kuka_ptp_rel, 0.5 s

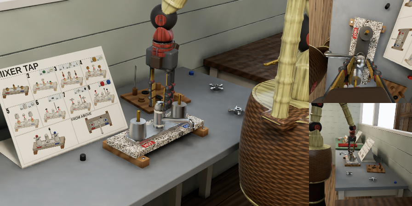R joints -38 7 39 106 1 28 -77, 381 279 147, -1 0 -100, 91 42 -1, 41. Torso joints 294. Base. Camera -808 1242 810, 72 -57 -40, -60 -80 4

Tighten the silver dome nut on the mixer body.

PTP_REL {A1 -0.02, A2 -0.05, A3 0.07, A4 -0.01, A5 0.01, A6 0.09, A7 -58.47}
